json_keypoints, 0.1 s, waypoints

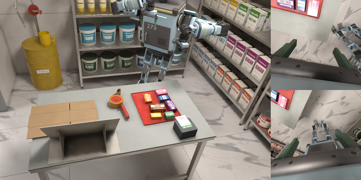R 300 8 477, 1 0 -100, 0 -100 0, 110. L 372 335 335, 0 0 -100, -70 -71 0, 110. Base. Camera 1848 726 1124, -70 -36 -61, -50 87 6
{"right": {"points": [298.8, 7.5, 596.7, 299.4, 72.7, 476.8, 299.6, -57.3, 476.6]}, "left": {"points": [372.0, 335.8, 455.3, 326.7, 289.0, 335.4, 417.8, 381.7, 335.2]}, "base": [0.0, 0.0, 0.000]}

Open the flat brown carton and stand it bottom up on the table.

{"right": {"points": [299.6, 7.4, 596.6, 299.8, 72.6, 476.7, 299.7, -57.4, 476.5]}, "left": {"points": [372.2, 336.9, 454.7, 327.4, 288.3, 335.3, 417.4, 382.1, 334.1]}, "base": [17.3, -23.3, 0.026]}
